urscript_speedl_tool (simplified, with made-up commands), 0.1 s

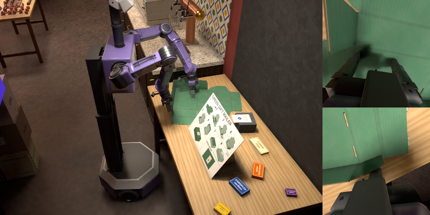R 25 1239 1526, 23 97 -3, -13 0 -99, 0. L 214 1262 1760, 15 99 -2, -13 0 -99, 94. Base. Camera 1279, -2 62 78, 100 3 0

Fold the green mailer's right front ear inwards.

right: speedl(in_tool([0.139, -0.121, -0.004, 0.01, -0.22, 0.01]), a=5)
right: rq_move(255)
left: speedl(in_tool([0.000, 0.000, 0.000, 0.00, 0.00, 0.00]), a=5)
left: rq_move(0)
set_base([0.000, 0.000, 0.00])
